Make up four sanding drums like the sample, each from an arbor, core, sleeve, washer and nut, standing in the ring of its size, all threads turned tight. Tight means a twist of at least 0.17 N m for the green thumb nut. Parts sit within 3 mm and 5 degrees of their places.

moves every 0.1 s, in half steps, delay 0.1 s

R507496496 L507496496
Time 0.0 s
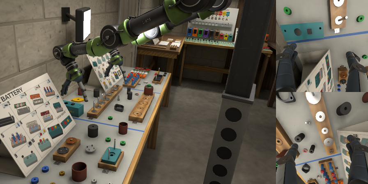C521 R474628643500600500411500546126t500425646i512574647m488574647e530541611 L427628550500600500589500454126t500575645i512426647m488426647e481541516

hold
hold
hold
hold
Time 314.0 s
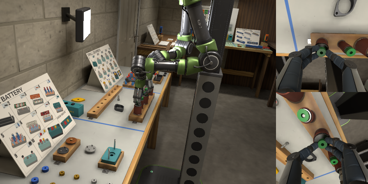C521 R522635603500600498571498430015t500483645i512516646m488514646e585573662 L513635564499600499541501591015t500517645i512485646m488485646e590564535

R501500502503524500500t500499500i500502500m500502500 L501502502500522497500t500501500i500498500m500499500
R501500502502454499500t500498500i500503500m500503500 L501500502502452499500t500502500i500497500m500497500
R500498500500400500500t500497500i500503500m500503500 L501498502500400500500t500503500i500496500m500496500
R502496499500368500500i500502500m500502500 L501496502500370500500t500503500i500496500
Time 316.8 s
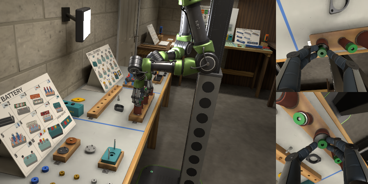C521 R521636603501600500574499432023t500479645i512520646m488519646e584573661 L512635564500600499537500593022t500521645i512482646m488481646e589564536

R500496500500358503500t500498501i500501501 L500496500501358502500i500498500m500499500
R499496498498372504500 L499496498501372502500t500501500i500498500m500498500
R499496498497386503500i500501500 L499496498500384503500t500502501i500497500
R497498497497410503500t500505500i500495500m500496500 L497498500501410504500t500498501i500503500m500504500
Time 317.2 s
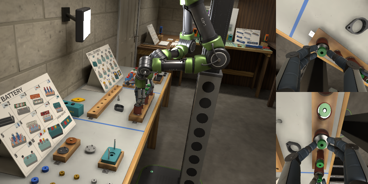C521 R522635603501600501600499509027t500477645i512521647m488521646e594570671 L512635564502600499456502590025t500521644i512480646m488479646e601557529

R497500497497442503500t500505500 L497500503501444504500m500504500
R499502498497486503500t500505500 L497502503501488504500t500501501i500504501
R498502501498532501500t500501500i500499500m500499501 L500502500501534502500i500503500m500503500
R500502503498568501500t500504498i500497498m500498499 L501502502501568502500t500496499
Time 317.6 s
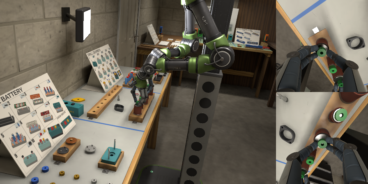C521 R522635603500600500593500537019t500482646i512518647m488517646e596569671 L512635564501600500433501574021t500521645i512483646m488482646e601555523

R500502503500596500500t500508497i500494498m500496499 L500502503501596502500t500489497i500505498m500506498
R500502503500618500500t500510496i500493498m500494498 L500500506501618502500t500484494i500508496m500509496
R498502501500636500500 L500500503503634500500i500508497
R500500500501646502500t500510497i500492498m500494498 L501498502503644500500i500508497m500510497
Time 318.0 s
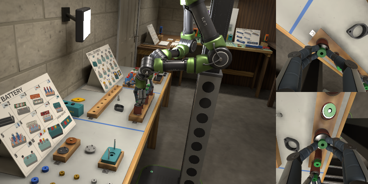C521 R522635603501600499599499488016t500483645i512516646m488516646e590571668 L512636564500600499476501597015t500517644i512485645m488485646e598559534

R500500500503650500500t500511496i500491497m500493498 L502498499502648499500i500509497
R501500502503650500500t500512496i500490497 L502498499502650499500
R501500502503626500500t500506498i500495499m500496499 L502498499500628497500t500494498i500504499m500505498
R501500502503584500500t500499500i500501500m500501500 L503498500500584497500t500499500i500499500m500500499
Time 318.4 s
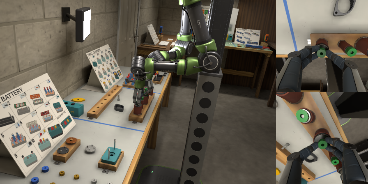C521 R522636603500600498569499428015t500483645i512516646m488515646e584573661 L512636564499600499542501591015t500517644i512485645m488485646e590564536

R503500500502518499500t500498500i500502500m500502500 L501498502500520497500t500501500i500498500m500498500
R502498499502450499500t500497500i500503500m500503500 L501498502500452497500t500502500i500497500m500497500
R502498499500398500500i500503500m500503500 L500496500499400498500t500502500
R502496499500368500500t500498500 L500496500500368500500
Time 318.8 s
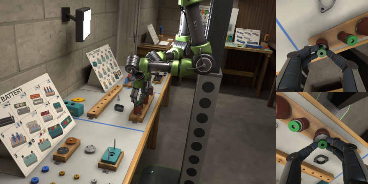C521 R521636603500600499549499413020t500481645i512518646m488517646e582574657 L512636564500600500565500576020t500519645i512483646m488483646e585566535

R503496500500356503500 L500496500500356500500
R500494500500352503500 L500496500501352502500t500500499
R499496498500358503500 L500496500501358502500i500499500m500499500
R499496498498372504500 L500496500501372502500
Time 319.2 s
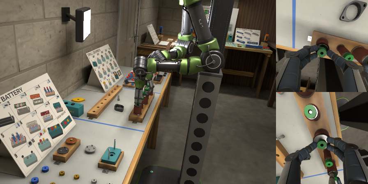C521 R522635603501600500594498466024t500479645i512520646m488520646e588572666 L512635564501600499499501600022t500521645i512482646m488481646e595561536

R497496497498386504500 L499496498500384503500i500499500m500499500
R499498498498410504500t500499500i500496500m500496500 L497498500501410504500t500498502i500503501m500503501
R497500497497442503500 L497500503502444506500t500503502i500503501
Ri500496500 Lt500503501i500503501m500504501
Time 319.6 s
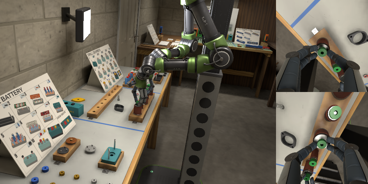C521 R522635603501600501594499533023t500478645i512519646m488518646e596569671 L512635564502600499436502576022t500521645i512482646m488482646e601555522

Rt500502500i500499500m500501500 Lt500497499i500502499m500502499
Rt500507498i500496498m500498499 Lt500491497i500504498m500505498
Rt500511497i500492497m500494498 L500500500500498500500t500486496i500508497m500508497
Rt500512496i500491497m500491497 Lm500508497
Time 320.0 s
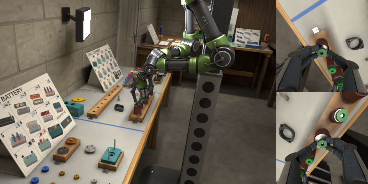C521 R522635603500600500592500540020t500480645i512517646m488517646e597569671 L512635564500600500430500572018t500520645i512484646m488484646e601555521

Rt500506498i500494498m500496499 Li500508498m500509497
Rt500506498i500493498m500495499 Lt500490497i500509497m500510497
hold
R500500500500506500500 L500500500500506500500t500489496
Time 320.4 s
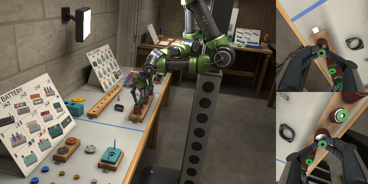C521 R522635603500600500592500540016t500483644i512517646m488515646e597569671 L512635564500600500430500571015t500517645i512485646m488484646e601555521

R501500502500530500500 L500500500499530498500i500509497m500510496
R500502503500558500500 L500502500499558498500
R500502503500584500500 L501502502500584500500
R500502503500608500500 L501502502501608502500
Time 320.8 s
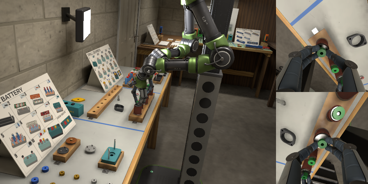C521 R522635603501600499597499524016t500482644i512516646m488514646e596569671 L512635564501600499442501582015t500518645i512486646m488485646e601556524

R498502501501628502500t500509497i500492498m500495498 L503502503503628500500
R500502503503640500500t500510497m500494498 L501500502503642500500
R500502503503648500500t500511496i500491497m500493497 L501500502502648499500
R501502502503650500500 L503500500502650499500
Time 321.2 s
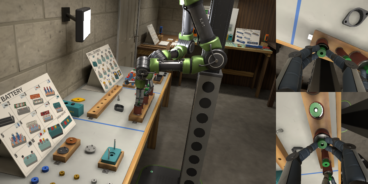C521 R522635603501600498592499461015t500482644i512516646m488514645e589571667 L512635564499600499504501600015t500517644i512486646m488485646e596560535

R503500503503644500500t500508497i500493497m500495498 L503500500500644497500t500491497i500506498m500507498
R503500503503606500500t500503499i500498499m500498499 L503500500502606496500t500497499i500502499m500503499
R503500503503556497500t500499500i500501500m500501500 L503500500500556497500t500501500i500499500m500499500
R503500500502484499500t500498500i500502500m500502500 L502500499500484497500t500502500i500498500m500498500
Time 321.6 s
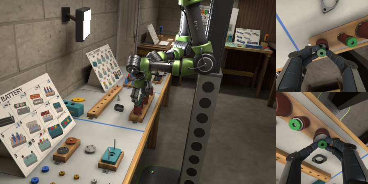C521 R521636603499600499546499411017t500482644i512517646m488515645e582574658 L512635565499600500567500575016t500518645i512485646m488484646e586566535

R502498499502422499500t500497500i500503500m500503500 L502500499499424498500t500503500i500497500m500497500
R502498499500380500500i500502500m500502500 L501498502499382498500i500497500m500497500
R501496502501360502500 L501496502500362500500t500502500
R500496500500354503500 L500494503501354502500
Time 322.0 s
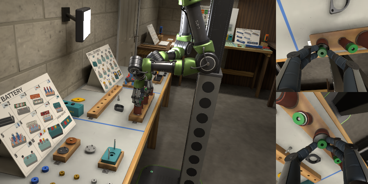C521 R522636603501600499574499432022t500479644i512519646m488517645e584573660 L512636564500600499537501593023t500522645i512482646m488481646e588565536

R500496500500352503500i500502500m500503500 L500496500501354502500t500499500i500497500m500498500
R499496498498364504500t500500501m500504501 L498496501501364502500t500500501m500498500
R499496498498378504500t500499501 L499498498501378502500i500497500m500498500
R497496497497396503500t500497501i500497500m500498501 L497498500501396504500t500497500i500503500m500504500
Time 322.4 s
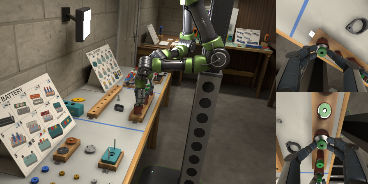C521 R522635603501600500600499509025t500478645i512521646m488520646e593570670 L512635564502600499456502590026t500522646i512479646m488479646e600557530

R497498497497426503500m500496501 L497498500501426504500t500495500
R496500498497464503500i500496500m500495500 L497500503502464506500t500497500
R497502500497512503500i500496501m500496500 L498502501501512504500t500499500i500501500m500501500
R498502501498552501500t500504499i500499500m500498499 L501502502501552502500t500496498i500501499m500502499
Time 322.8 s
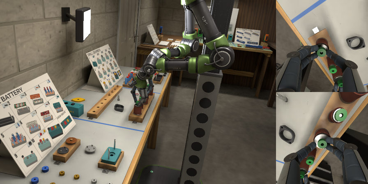C521 R522635603500600500593500538024t500476645i512518646m488517647e597569671 L512635564501600500432500573020t500519646i512483646m488483646e601555522

R500502503500582500500t500509498i500495498m500495498 L501502502500582500500t500492497i500504499m500505498
R498502501500608500500t500514495i500492496m500491496 L500502503500608500500
R498500501501626502500i500492497 L500500503501628502500t500492497i500504499m500505498
R498500501501640502500t500511497i500492498m500490497 L501500502503642500500t500491497i500504499m500506498
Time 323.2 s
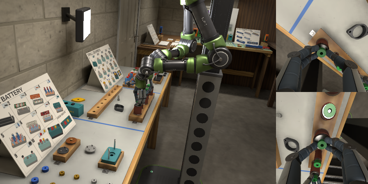C521 R522636603501600499599499488016t500482644i512515645m488515646e591571669 L512636564500600498476502597017t500518645i512484645m488483646e599559533

R498498501501646502500t500510497m500490497 L503500500504648499500t500490496i500505498m500508497
R500498500503650500500 L503500500503650497500t500489496i500506498m500509497
R500498500503644500500t500507497i500494498m500492497 L502500499500644497500t500492497i500505498m500507498
R500498500503606500500t500502499i500498499m500497499 L502498499500608497500t500497499i500501499m500502499
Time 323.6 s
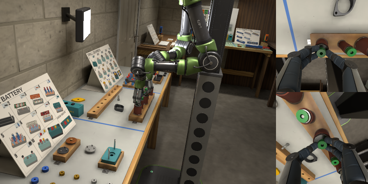C521 R522636603500600498570499428016t500482644i512514646m488515646e585573663 L512636565499600500542501591016t500517644i512485645m488484646e591563536

R500498503503556500500t500499500i500501500m500501500 L502498499500556497500t500501500i500499500m500499500
R501498502502484499500t500498500i500502500m500502500 L500498500500484497500t500502500i500497500m500497500
R500498500502422499500t500498500i500502500m500502500 L501498502500424497500t500503500i500497500m500497500
R500498500500380500500 L501498502499382498500
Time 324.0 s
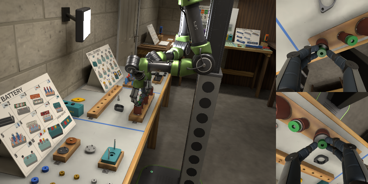C521 R521636603500600499548499412020t500480644i512517646m488517646e581574657 L512636564500600500564500577020t500520645i512483645m488482646e584566535

R500496500500360500500t500501500 L501496502500362500500
R500496500500352503500 L501494502500354500500i500498500
R502496499500352503500 L500494500501352502500i500498501m500499501
R500496497498364504500 L498496501501364502500t500501501i500497501m500498501
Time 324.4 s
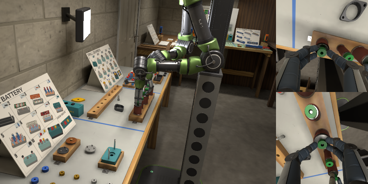C521 R522635603502600500594499465020t500480644i512518646m488517646e587572665 L512635564501600499499501600024t500521645i512481645m488480646e594562536

R500496497498378504500 L499498498500378503500i500498501
R497496497497396503500t500497501i500497500m500497500 L497498500501396504500t500497501i500502501m500504500
R497500497497426503500t500501500i500499500m500498500 L497498500502428506500t500495500i500504500m500505500
R499502498497464503500t500506499i500496499m500495499 L497500503502464506500t500495500i500504500m500505500
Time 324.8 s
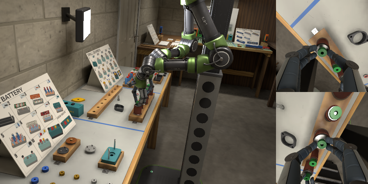C521 R522635603501600501594499533021t500479645i512516646m488516646e596569671 L512635564502600499436502577022t500520646i512481647m488481647e601556523

R499502498497512503500t500512496i500492497m500491497 L498502501501512504500t500498499i500501500m500501500
R498502501498552501500t500511496i500491497 L501502502500552500500t500496498i500502499m500502499
R498502501500582500500t500511496i500490497m500490496 L501502502500582500500t500493497i500504498m500505498
R500502503500608500500m500491497 L500502503500608500500m500504499
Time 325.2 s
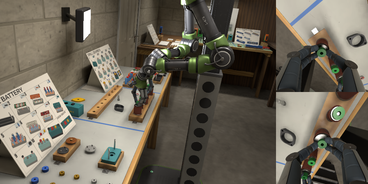C521 R522635603501600500597500524015t500482644i512515645m488514646e596569671 L512636564500600499443501582018t500519645i512483646m488483646e601555524

R500502503500628500500 L500500503503628500500t500493497i500503499m500504498
R500502503501640502500 L501500502503642500500t500492497i500504499m500505498
R500502503501646502500m500492497 L501500502504648499500t500491497i500505499m500506498
R500502503503650500500 L503500500502650499500t500490496i500506498m500508497
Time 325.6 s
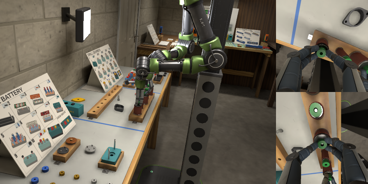C521 R522636603501600498592499461015t500482644i512515646m488514646e589571667 L512636564499600499504501600016t500517644i512484645m488484646e596560535

R503502503503644500500t500508497i500493498m500494498 L502498499500644497500t500492497i500505498m500506498
R503500503503606497500t500503499i500498499m500498499 L502498499500608497500t500498499i500502499m500502499
R503500503503556497500t500499500i500501500m500501500 L502498499500556497500t500501500i500499500m500499500
R501500502502484499500t500498500i500502500m500502500 L500498500500484497500t500502500i500497500m500497500
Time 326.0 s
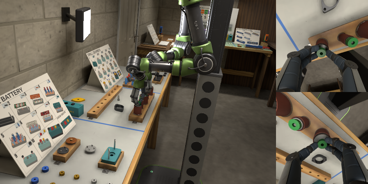C521 R522636603499600499546499411016t500482644i512516646m488515646e582573658 L512636564499600500567501574017t500518644i512484645m488483646e586566535

R500500500502424499500t500497500i500502500m500502500 L501498502500424497500t500502500i500497500
R500498500500380500500 L501496502500382497500
R503496500501360502500t500499500 L501496502500362500500
R502496499500352503500t500501500 L500496500501354502500
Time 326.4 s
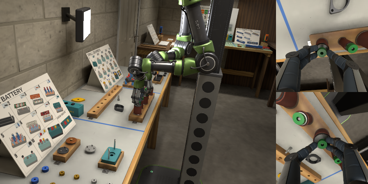C521 R521636603501600499574499432022t500479644i512518646m488517646e584573660 L512636564500600499537500593022t500521645i512481645m488481646e588565536

R502496499500352503500 L500496500501352502500
R499496498498364504500i500502500m500503500 L500496500501364502500
R499496498498378504500 L499496498500378503500
R497496497497396503500t500497502i500497501m500497501 L497498500501396504500t500498501i500501501m500502501
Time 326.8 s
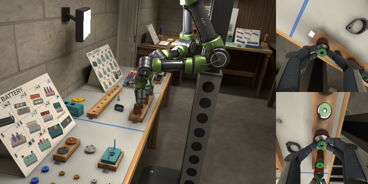C521 R522635603501600500600499509023t500479644i512519646m488519646e593570670 L512635564502600499456502590023t500521644i512481645m488481646e600557530

R497498497497426503500t500500501i500499500m500498500 L496498501501428504500t500502501i500502501m500503501
R497500497t500505499i500496499m500495499 L497500503m500503501
Rt500512496i500492497m500491497 Lt500500501i500500501m500501500
Rt500513495i500490497m500490497 Lt500495499i500501500m500502499
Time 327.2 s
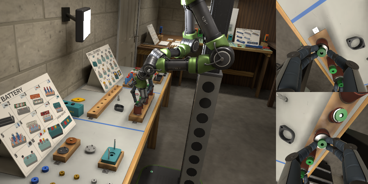C521 R522635603500600500592500539019t500481645i512517646m488516646e597569671 L512635564501600500431501573022t500522645i512483646m488483647e601555522

Ri500490497 Lt500490497i500505498m500506497
Ri500490497 Lt500486494i500509496m500510496
Rm500492497 Lt500492497i500505498m500507498
Li500505499m500508498
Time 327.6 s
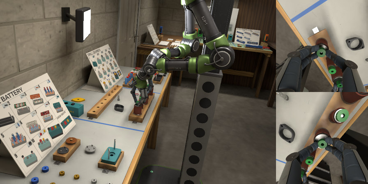C521 R522635603500600499592500540015t500483644i512516646m488514646e597569671 L512636564500600500430500572016t500517644i512485645m488484646e600555521

hold
hold
R498500501
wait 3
R498502501500530500500 L502500499500528500500
R498502501500558500500 L502502499500558500500
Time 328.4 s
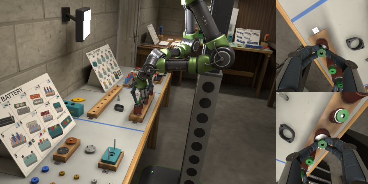C521 R522635603500600499592500540015t500483644i512516646m488514646e597569671 L512635564500600500431500572016t500517644i512485646m488484646e600555521

R498502501500586500500 L501502502500586500500
R500502503500608500500 L500502503501610502500t500492497
R498502504501628502500 L501502504503628500500t500490497i500505498m500508497
R500502503501642502500 L500502503503642500500t500489496m500509496
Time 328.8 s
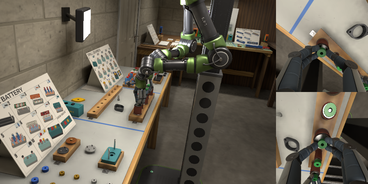C521 R522636603501600499600499497015t500482644i512515646m488514645e593570670 L512636564500600498467501595016t500518644i512485646m488485646e600557530

R500502503503648500500 L501502502503648497500t500488496i500506497m500510496
R500502503503650500500 L503500500503650497500i500506498
R500502503504642499500t500508498i500493498m500494498 L503500500502644496500t500491497i500505498m500507497
R500502503504606499500t500502499i500497499m500498499 L503500500500606497500t500497499i500501500m500503499
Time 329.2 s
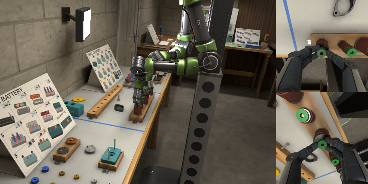C521 R521636603500600498563499422015t500483644i512516646m488514645e583573660 L512636564499600500551501586015t500517644i512486645m488485646e588565536

R501500502503556500500t500499500i500501500m500501500 L502500499500556497500t500501500i500499500m500499500
R501500502502484499500t500498500i500502500m500502500 L500500500500484497500t500502500i500498500m500498500
R501500502500424500500t500498500i500502500m500502500 L500500500499424498500t500503500i500497500m500497500
R500500500500380500500t500498500 L501498502499382498500
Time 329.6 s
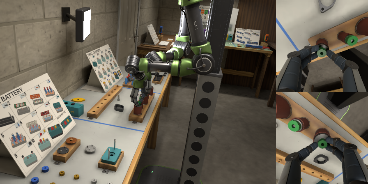C521 R521636603500600499554499416020t500481644i512519646m488516646e582574658 L512636564500600500559500580020t500520645i512483645m488482646e586566535

R503498500500360500500t500500499 L501496502500360500500
R502496499501352502500t500501500 L501494502501352502500
R502494499500352503500 L500496500501352502500i500498500m500498500
R499494498500364503500 L498496501501364502500i500497500
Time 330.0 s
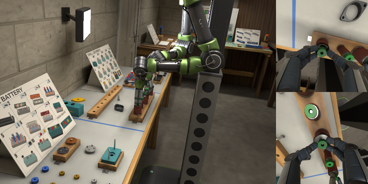C521 R521636603501600500594499465021t500480644i512519646m488517646e587572665 L512636564501600499499501600023t500521645i512482646m488481646e594562536

R499496498498378504500 L497496500501380502500t500501501i500497501m500498501
R497498497497396503500t500497502i500497501m500502501 L497496500501396504500t500498501i500502501m500503501
R499500498497426503500 L498498501501428504500t500497501
R497500500497462503500t500498501i500499501 L497500503501464504500t500496500i500504500m500505500
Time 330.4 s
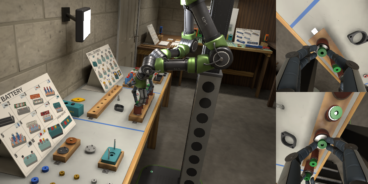C521 R522635603501600501596499528022t500479645i512518646m488518646e595570671 L512635564502600499439502579024t500521645i512480647m488480647e601556527

R497502500497512503500t500506498i500497499m500496499 L498502501501512504500t500499499i500501499m500501499
R498502501498552501500t500512496i500493497m500491497 L500504500501552502500t500495498i500503499m500503499
R498502501500582500500t500514495i500490496m500488496 L501502502501582502500t500491496i500506498m500507497
R498502501500608500500t500509497i500493497m500492498 L500502503501608502500
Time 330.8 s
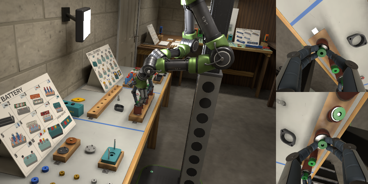C521 R521636603501600500597500524017t500482644i512516646m488516646e596569671 L512636564501600499443501582018t500519645i512484646m488483646e601555524

R498500501500628500500t500507498i500495498m500494498 L500500503501628502500t500490496i500505498
R498500501501640502500 L500500503503642500500t500490496i500506497m500508497
R500500500501646502500t500508498i500494499m500493498 L501500502502648499500t500489496
R500500500503650500500t500509497i500493498m500492498 L501500502503650497500i500507498m500509497
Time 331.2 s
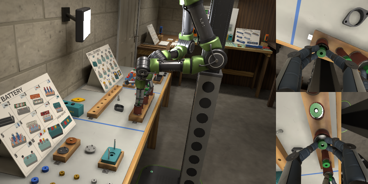C521 R522636603501600499592499460016t500483644i512515646m488516646e589571667 L512636564499600499504501600016t500517644i512485645m488484646e597560535

R500500500503642500500t500507497i500494498m500493498 L502498499500644497500t500492498i500505499m500507498
R500500500503606500500t500502499i500498499m500498499 L502498499500606497500t500497499i500502499m500502499
R498500501503556500500t500499500i500501500m500501500 L502498499500556497500t500501500i500499500m500499500
R499500498502484499500t500498500i500502500m500502500 L500498500500484497500t500502500i500498500m500498500
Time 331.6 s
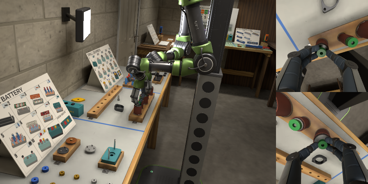C521 R522636604499600499546499411017t500482644i512516646m488516646e582574658 L512636564499600500567501575017t500518644i512484645m488483646e586566535

R499498498500422500500t500497500i500502500m500502500 L498498501500424497500i500498500m500498500
R499498498500380500500 L500498503500382497500
R500496500500360500500i500500499 L500496503500362500500
R500496500500354500500t500501500m500501500 L501496502500354500500t500500499
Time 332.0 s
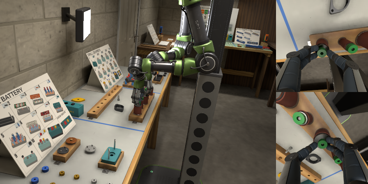C521 R521636603500600499574499432022t500480644i512519646m488519646e584573660 L512636564500600500537500593021t500520644i512482645m488482646e588565536

R502496499500352503500t500501500 L500496500501354502500
R500496497498364504500i500501500m500502500 L499496498501364502500
R500496497498378504500t500498501i500502501 L499496498500378503500t500500501i500498500m500498500
R497496497497396503500t500497501i500498501m500497500 L499496498501396504500t500500502i500501501m500502501
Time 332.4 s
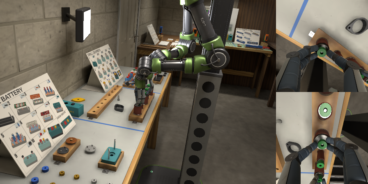C521 R522636603501600501600499501022t500480644i512519646m488520646e591571669 L512636564502600499463502593022t500520644i512482645m488481646e598559533

R497498497497426503500i500497501 L498498501501426504500t500504502i500502502m500503501
R496500498497462503500i500496501 L498500501502464506500i500503501
R497502500497512503500t500501500i500499500m500501500 L498502501501512504500t500498500i500500499m500501500
R498504501498552501500t500506499i500497498m500497499 L500504500501552502500t500491498i500503498m500504498
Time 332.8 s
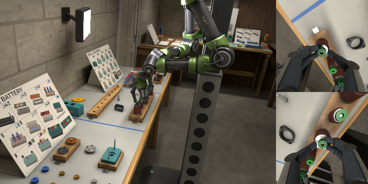C521 R521635603500600500593500536023t500478645i512518647m488518646e597569671 L512636564500600500433500574023t500523646i512484646m488483647e601555522

R500504503500582500500t500511497i500492497m500493498 L500502503500582500500t500486496i500506498m500507497
R498502501500608500500t500513495i500491496m500491497 L498502504500608500500t500486494i500509497m500510496
R498500501500626500500t500508497i500494498m500493498 L500500503501628502500t500488495
R498500501501640502500t500509497i500493498m500492498 L501500502503642500500t500488496m500510497
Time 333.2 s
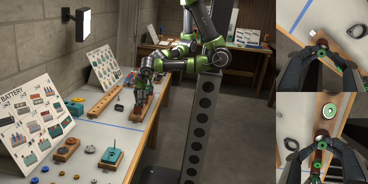C521 R522636603501600499599499488016t500483644i512515645m488516646e591571669 L512636564500600498476502597015t500517644i512486645m488484646e598559533

R500500500501648502500 L501498502504648499500
R500498500503650500500t500510497i500491497m500491497 L503498500503650497500t500489496
R501498502503642500500t500508498i500493498m500493498 L503500500500642497500t500492497i500506498m500508497
R500498503503606500500t500503499i500498499m500498499 L502500499500606497500t500497499i500502499m500503499
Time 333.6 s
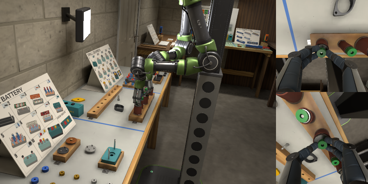C521 R522636603500600498569499428016t500483644i512515646m488516646e585573662 L512636564499600500543501590015t500517644i512486645m488484646e591564536

R498500501503556500500t500499500i500501500m500501500 L502498499500556497500t500501500i500499500m500499500
R500500500502484499500t500498500i500502500m500502500 L500498500500484497500t500502500i500498500m500498500
R499498498500422500500t500497500i500502500m500502500 L501498502499422498500t500502500i500497500m500497500
R500498500500380500500 L501498502500380500500
